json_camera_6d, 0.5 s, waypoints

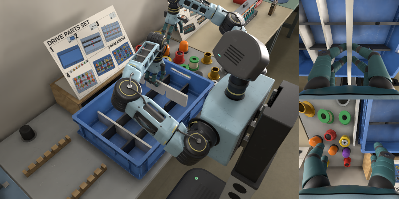R 121 -348 1371, 1 69 73, -62 57 -54, 112, tips 19 -66 131, 19 66 131, -19 66 131, -19 -66 131. L 25 -83 1196, -1 70 72, 63 -55 55, 3, tips 19 10 130, 19 -9 130, -19 -9 130, -19 11 130. Base. Camera 1021, 0 -68 -73
{"right": {"position": [0.121, -0.348, 1.371], "rotation": [0.785, 0.448, -0.428, -0.619, 0.574, -0.535], "gripper": 0.112, "thumb": [0.019, -0.066, 0.131], "index": [0.019, 0.066, 0.131], "middle": [-0.019, 0.066, 0.131], "ring": [-0.019, -0.066, 0.131]}, "left": {"position": [0.025, -0.083, 1.196], "rotation": [-0.778, -0.457, 0.431, 0.628, -0.554, 0.546], "gripper": 0.003, "thumb": [0.019, 0.010, 0.130], "index": [0.019, -0.009, 0.130], "middle": [-0.019, -0.009, 0.130], "ring": [-0.019, 0.011, 0.130]}, "base": [0.000, 0.000, 0.000]}

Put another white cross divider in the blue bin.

{"right": {"position": [0.121, -0.348, 1.371], "rotation": [0.785, 0.448, -0.428, -0.619, 0.575, -0.535], "gripper": 0.112, "thumb": [0.019, -0.066, 0.131], "index": [0.019, 0.066, 0.131], "middle": [-0.019, 0.066, 0.131], "ring": [-0.019, -0.066, 0.131]}, "left": {"position": [0.024, -0.018, 1.264], "rotation": [-0.776, -0.491, 0.396, 0.629, -0.553, 0.546], "gripper": 0.000, "thumb": [0.019, -0.008, 0.121], "index": [0.019, 0.021, 0.111], "middle": [-0.019, 0.020, 0.111], "ring": [-0.019, -0.018, 0.112]}, "base": [0.000, 0.000, 0.000]}
